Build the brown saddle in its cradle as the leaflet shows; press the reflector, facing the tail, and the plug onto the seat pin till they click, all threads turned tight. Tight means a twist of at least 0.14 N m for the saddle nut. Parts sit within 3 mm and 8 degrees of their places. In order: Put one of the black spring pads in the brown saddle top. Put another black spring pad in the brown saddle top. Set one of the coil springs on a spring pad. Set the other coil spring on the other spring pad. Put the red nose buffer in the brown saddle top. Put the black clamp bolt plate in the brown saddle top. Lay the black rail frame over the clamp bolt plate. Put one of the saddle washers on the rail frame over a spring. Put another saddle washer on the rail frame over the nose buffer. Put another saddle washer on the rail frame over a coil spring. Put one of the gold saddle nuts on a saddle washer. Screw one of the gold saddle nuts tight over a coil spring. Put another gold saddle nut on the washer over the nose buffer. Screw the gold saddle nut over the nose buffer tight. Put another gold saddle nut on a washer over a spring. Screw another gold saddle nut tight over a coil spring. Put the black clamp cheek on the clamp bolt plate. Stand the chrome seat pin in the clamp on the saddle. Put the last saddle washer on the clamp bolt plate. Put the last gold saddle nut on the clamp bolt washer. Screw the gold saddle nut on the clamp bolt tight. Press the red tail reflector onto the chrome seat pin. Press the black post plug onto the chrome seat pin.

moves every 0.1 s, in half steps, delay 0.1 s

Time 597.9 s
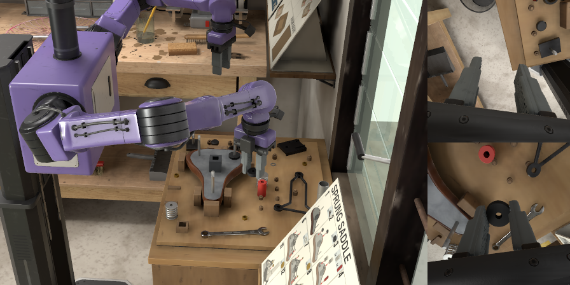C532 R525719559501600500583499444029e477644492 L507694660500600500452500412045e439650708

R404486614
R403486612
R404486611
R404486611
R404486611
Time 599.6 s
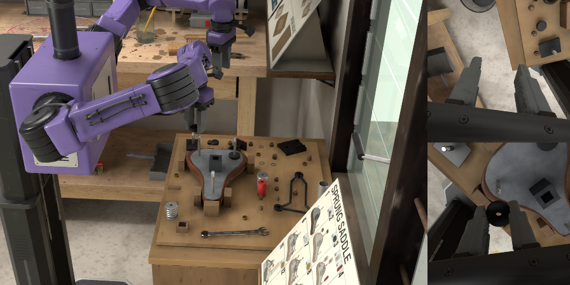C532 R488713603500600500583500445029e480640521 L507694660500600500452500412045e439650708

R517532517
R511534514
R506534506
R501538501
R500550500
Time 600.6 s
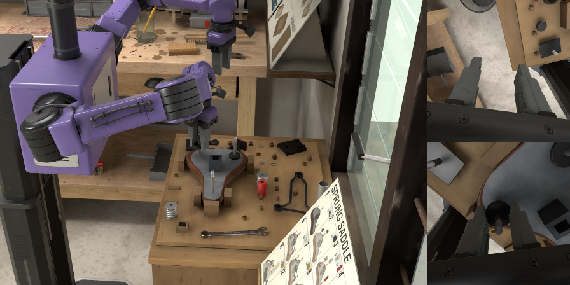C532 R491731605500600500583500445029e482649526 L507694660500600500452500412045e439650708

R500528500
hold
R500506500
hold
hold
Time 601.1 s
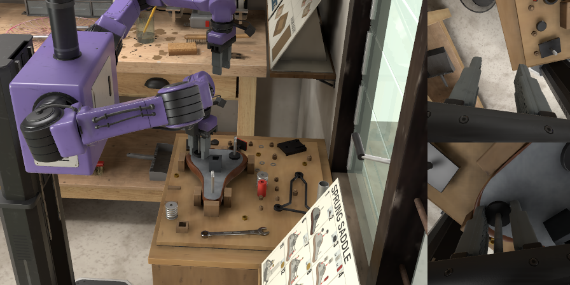C532 R491737605500600500583500445030e483653527 L507694660500600500452500412045e439650708

hold
R499500499499500501513
hold
hold
R500500500
hold
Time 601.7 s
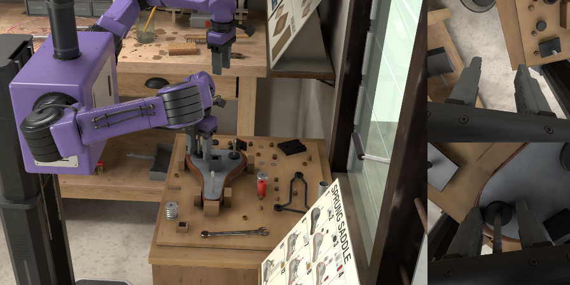C532 R491737605500600499583500444043e483653527 L507694660500600500452500412045e439650708

hold
R500474500
R500448500
R500422500
R501408499
R506400497
R517400492500498500503
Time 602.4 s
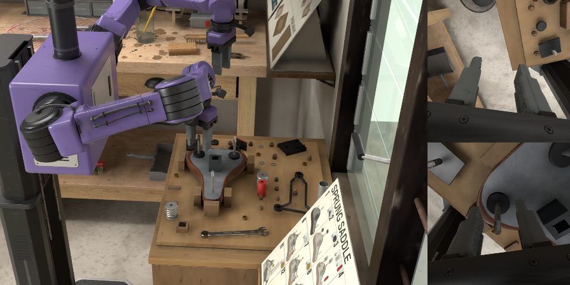C532 R491727605500600500583500445043e482648526 L507694660500600500452500412045e439650708

R549434476500492500500
R582476458500486500503
R607512445500482500500
R619532439500482500500
R623542438500480500500
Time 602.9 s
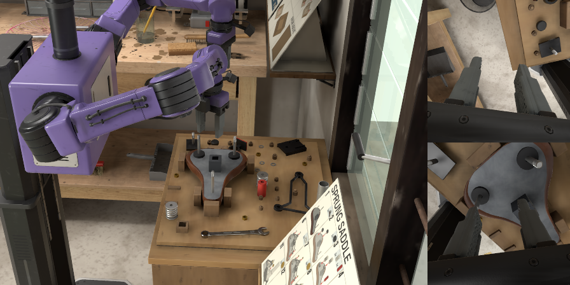C532 R501716600500600500586500449048e481643521 L506694660500600500452500412045e439650708

R622546439500480500504
R622546439500480500500
R619544439500480500500
R605540444499482499500
R585532455500486497500
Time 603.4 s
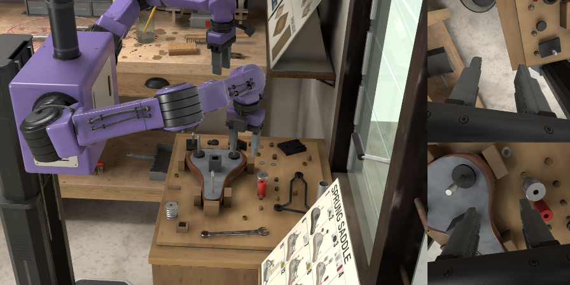C532 R524725589499600500592501461052e483650518 L507694660500600500452500412045e439650708

R554520470
hold
R511504495
hold
hold
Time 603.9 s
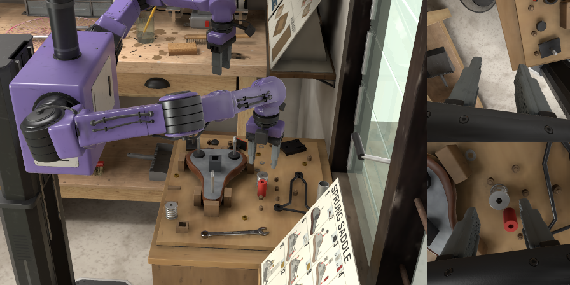C532 R536729583500600500594500467052e484654519 L507694660500600500452500412045e439650708

hold
R500526500500498500492
R499550499
R499570499
R499572499
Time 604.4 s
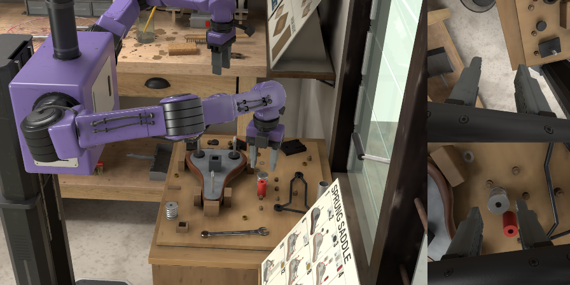C532 R536733583500600500595500468044e484656520 L506694660500600500452500412045e439650708

R499562499
R499546499
R499528499
R500514500500500500500
hold
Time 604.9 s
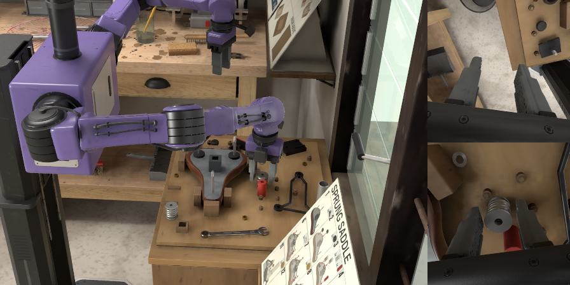C532 R535743582500600500595500468044e485662521 L507694660500600500452500412045e439650708

R500502500500500500481
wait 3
R500500500500500500496
hold
hold
R500476500
R499450501
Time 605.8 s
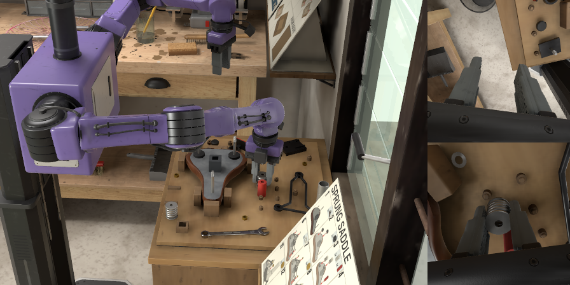C532 R536744583500600500595500468029e485663521 L507694660500600500452500412045e439650708

R496414504
R486390511
R463384530
R439390552
R419404572e484434524
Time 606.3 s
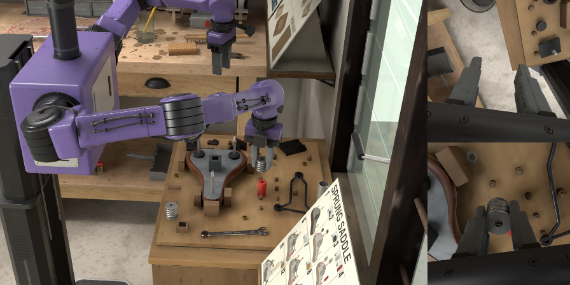C532 R534729584501600500595500468029e484654519 L507694660500600500452500412045e439650708

R410414580
R416430574
R428444561
R452464540
hold
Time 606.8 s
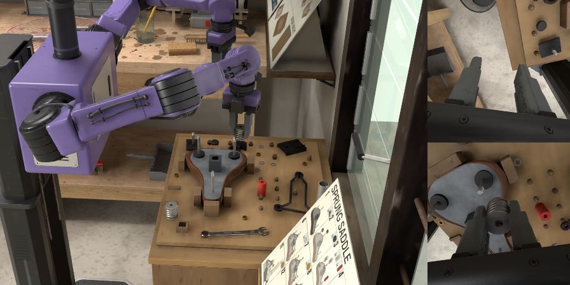C532 R519712598500600500595499468029e481643524 L506694660500600500452500412045e439650708

hold
hold
hold
R503514511
R505526520
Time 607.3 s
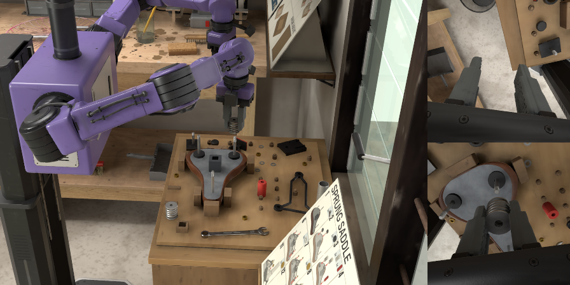C532 R515710601500600500595500468029e480642526 L507694660500600500452500412045e439650708

R505536520501500499500
R504536516
R501536507
R500538503
R500544500
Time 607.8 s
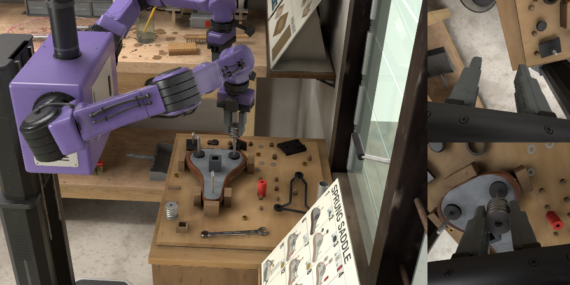C532 R516717604500600500595500468029e481645529 L507694660500600500452500412045e439650708

R499552499
R500550500
R500540500
R500524500
hold
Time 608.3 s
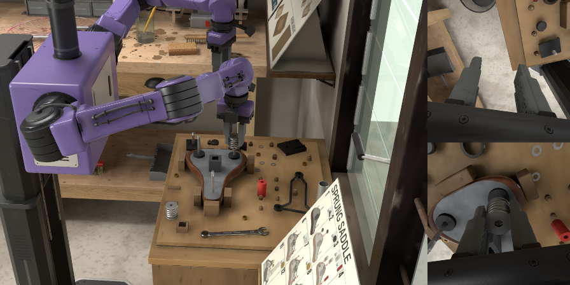C532 R516725604500600500595500468029e482650529 L507694660500600500452500412045e439650708

R499504499
hold
hold
R500516500
R500530500
R500534500
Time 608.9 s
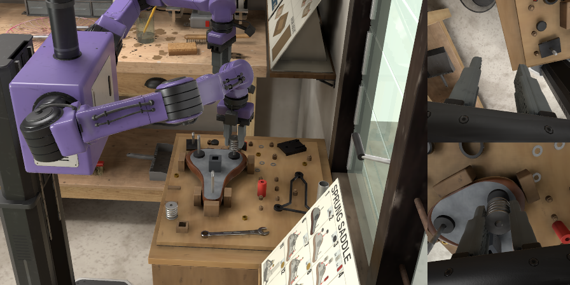C532 R516727604501600500595500468029e482651529 L507694660500600500452500412045e439650708

R500528500
hold
R499508499
hold
hold
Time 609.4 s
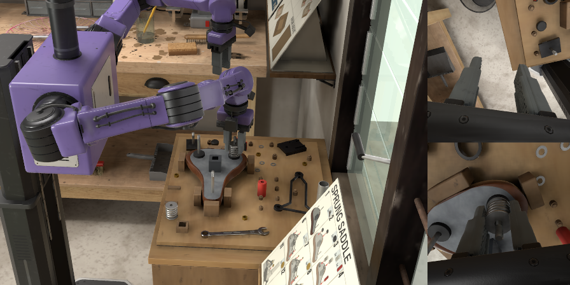C532 R516732604501600500595499468029e483654530 L507694660500600500452500412045e439650708

R500504500501500501513
hold
hold
R500498500500500500500
hold
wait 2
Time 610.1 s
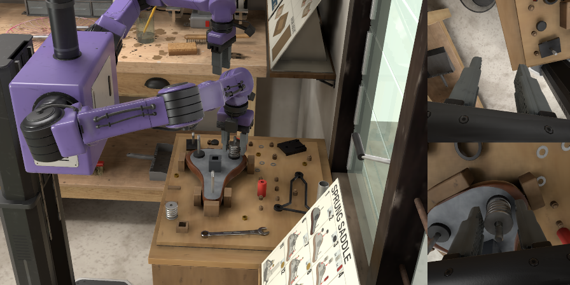C532 R516732604500600501595500468042e483654530 L507694660500600500452500412045e439650708

R501474499
R500448497
R496422493
R486412483
R464422457
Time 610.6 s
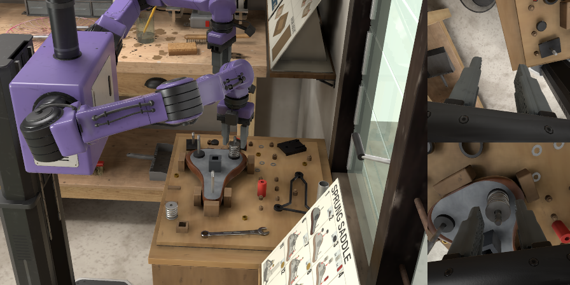C532 R516724603500600501595500468042e482651529 L507694660500600500452500412045e439650708

R444436427
R426452402
R418460391
R414470386
R412482388497500503504
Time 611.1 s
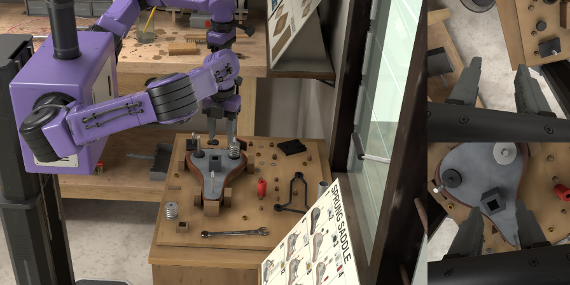C532 R505713588501600501595499468042e480641512 L507694660500600500452500412045e439650708

R412504388
R413524389497500503505
R416546392
R419560395499500501503
R419568398
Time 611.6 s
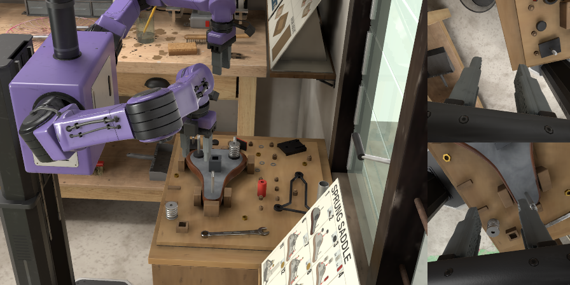C532 R488715567501600501595500468052e473638489 L507694660500600500452500412045e439650708

R423570402
R433562415
R444550432
R463532455
hold
